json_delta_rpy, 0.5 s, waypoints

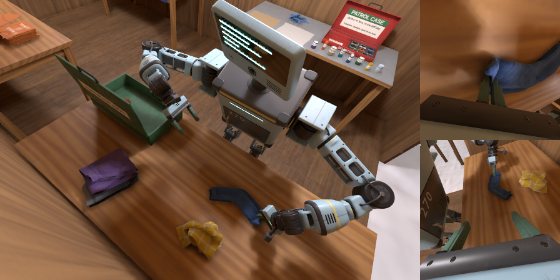R 325 -179 249, -1 77 -64, 100 -1 -3, 91. L 392 295 16, -12 -38 -92, -27 -88 40, 5. Base. Camera 785 160 941, -53 -26 -81, -57 81 11

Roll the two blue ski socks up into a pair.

{"right": {"position": {"x": 0.1, "y": -0.2, "z": 0.1}}, "left": {"position": {"x": 0.8, "y": -2.5, "z": 2.2}, "rotation": {"roll": 3.9, "pitch": -1.0, "yaw": 0.0}, "grip": 0.00}, "base": {"forward": -0.1, "left": -0.1, "turn_left": 0.0}}
